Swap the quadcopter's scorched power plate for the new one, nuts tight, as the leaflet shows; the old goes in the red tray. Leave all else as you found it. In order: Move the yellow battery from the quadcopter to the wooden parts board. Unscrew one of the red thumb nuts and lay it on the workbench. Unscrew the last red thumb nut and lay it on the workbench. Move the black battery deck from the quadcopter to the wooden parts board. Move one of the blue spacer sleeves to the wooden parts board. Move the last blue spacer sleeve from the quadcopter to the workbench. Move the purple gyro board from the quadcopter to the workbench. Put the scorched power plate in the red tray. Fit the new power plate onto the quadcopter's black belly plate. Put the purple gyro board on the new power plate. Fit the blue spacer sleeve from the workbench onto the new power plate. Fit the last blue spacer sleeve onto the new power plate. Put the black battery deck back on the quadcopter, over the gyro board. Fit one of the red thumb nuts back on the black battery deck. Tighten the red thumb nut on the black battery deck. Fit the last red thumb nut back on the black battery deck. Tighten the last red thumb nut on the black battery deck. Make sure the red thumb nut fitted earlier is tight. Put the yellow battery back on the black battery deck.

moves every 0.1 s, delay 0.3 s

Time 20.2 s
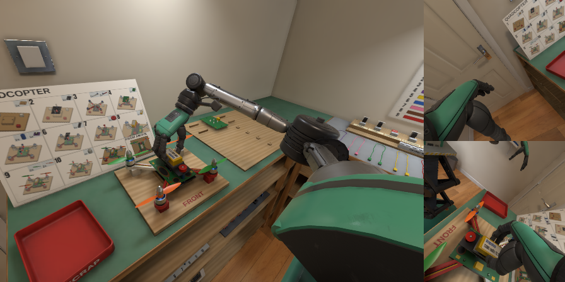C532 R477580363500600500428500431029t515526624i523570625m507570625r490540564l479539557e560544336 L383554243500600500571500429096t515512623i521394624m504394625r487393622l472396602e400547151 E454526

R500487500l500500498
R500489500t503526491r500501497l500500498
hold
Ri498487496r500501498l500501498
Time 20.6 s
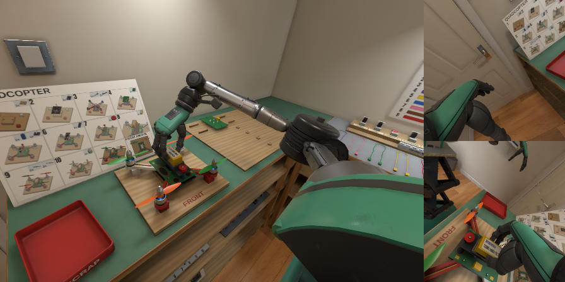C532 R477578363500600500428500431028t515525624i524569625m506569625r490540560l479540554e559544336 L384554243500600500571500429096t515512623i521394624m504394625r487393622l472396602e400547151 E454526

hold
R502500500500501500500
R507499503500504500500r499501499l500501499
R514498508500509500500
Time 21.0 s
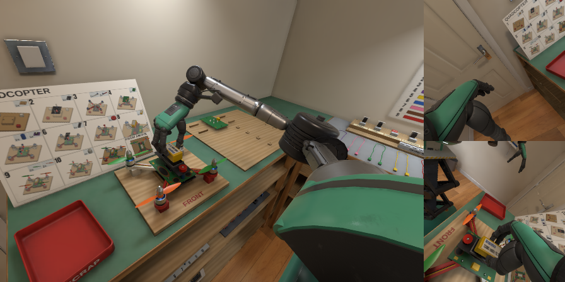C532 R477575363500600500428500431028t515526624i524569625m506569625r490541558l479540552e559543337 L384554243500600500571500429096t515512623i521394624m504394625r487393622l472396602e400547151 E454526

R524497514500517500500
R533497519500523500500r500502499
R541498522500528500500
R545499525500532500500
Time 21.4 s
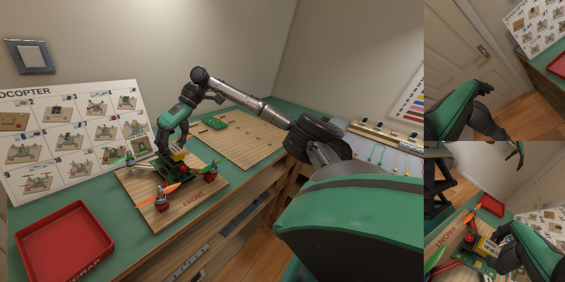C532 R480575364500600500424500435028t515526624i524569625m506569625r490542556l478542551e562543336 L384554243500600500571500429096t515512623i521394624m504394625r487393622l472396602e400547151 E454526

R546500526500533500500
R546500526500533500500
R546501526500532500500
R546502526500532500500
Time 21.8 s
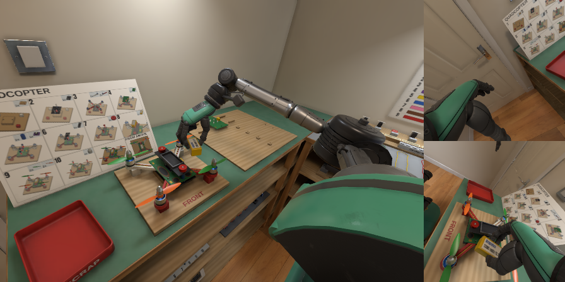C532 R496575374500600500405500470028t515526624i524569625m506569625r490543555l478542550e578540329 L383554243500600500570500429096t515512623i521394624m504394625r487393622l472396602e400547151 E454526

R546507526500533500500e523493479
R546515526500533500500e519495480
R546523526501532500500e515494483
R545531525500531499500e511492486
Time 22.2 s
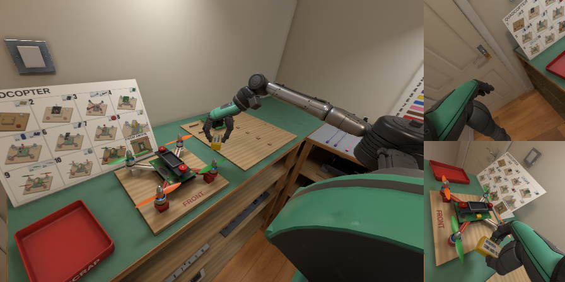C532 R515576385499600499402499518028t515526624i524569625m506569625r490543555l478542550e591534319 L383554243500600500571500429096t515512623i521394624m504394625r487393622l472396602e400547151 E454526

R537535521500526499500
R526535515501519500500
R514530508501511500500
R505522502
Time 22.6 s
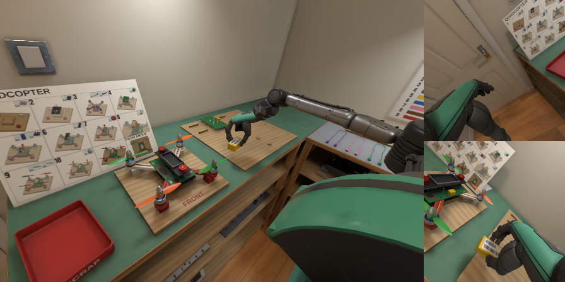C532 R535585396499600499421500561028t515526624i524569625m506569625r490543555l478542550e598532311 L383554243500600500571500429096t515512623i521394624m504394625r487393622l472396602e400547151 E454526

R500513500
R499507499
R499503499
hold
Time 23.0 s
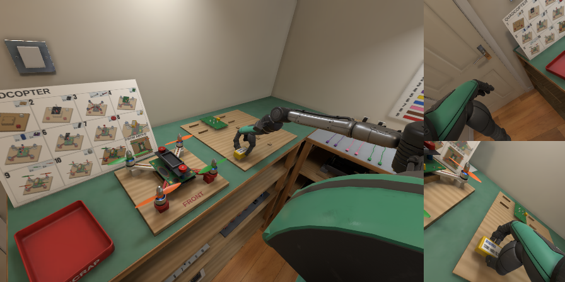C532 R542598400498600499434499575028t515526624i524569625m506569625r490543555l478542550e598532311 L383554243500600500571500429096t515512623i521394624m504394625r487393622l472396602e400547151 E454526

R500500500
hold
Rt502519494i499489497m500491497
Rt501507498i500496499m500497499
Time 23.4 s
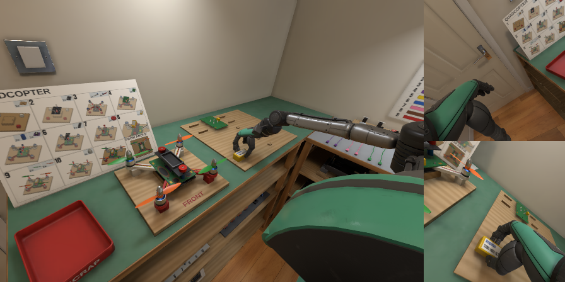C532 R542600400498600500433499574028t515526624i524569625m506569625r490543555l478542550e598532311 L383554243500600500571500429096t515512623i521394624m504394625r487393622l472396602e400547151 E454526

Rt500499500i500501500m500501500
Rt500499500i500502500
Rt500499500i500502500m500502500
Rt500499500i500502500m500502500
Rt500494500i500505500m500506500r500499501l500499501
Rt500488500i500510500m500511500r500499502l500499503
Ri500509500m500509500r500498506l501498506
Rr500499504l500500504
Rr500498506l500500502
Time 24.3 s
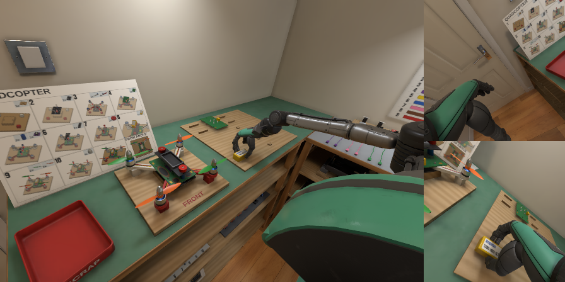C532 R542600400498600500433499574036t515522624i524573625m506573625r490543556l478541551e598532311 L383554243500600500571500429096t515512623i521394624m504394625r487393622l472396602e400547151 E454526

Rr500499505l500500502
hold
R500499500
R500497500r500500501l500500502
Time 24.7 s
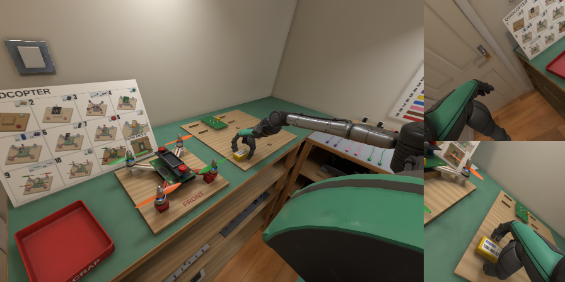C532 R542600400498600500433499574055t515511624i524582625m506582625r490541561l478540555e598532311 L383554243500600500571500429096t515512623i521394624m504394625r487393622l472396602e400547151 E454526

R500490500
R498483499
R488474495l501500501
R475470491
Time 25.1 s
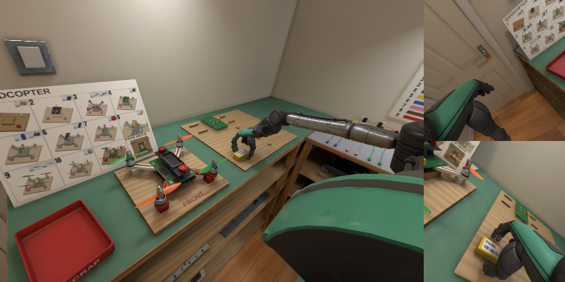C532 R542600400498600500433499574056t515511624i524582625m506582625r490540565l478540558e598532311 L383554243500600500571500429096t515512623i521394624m504394625r487393622l472396602e400547151 E454526

R462470487500499499500l501499501
R454474484
R450478483
R450481482
